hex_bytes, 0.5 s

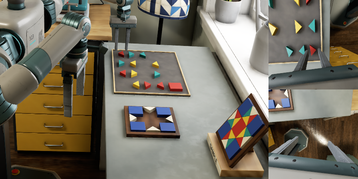R -133 739 1233, 0 100 0, -16 0 -99, 128. L 7 917 2095, 0 100 0, -99 0 -15, 41. Camera 967, 4 48 88, 100 -8 0

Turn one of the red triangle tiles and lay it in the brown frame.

8008008008008008000007FA8048A7800800800AEE
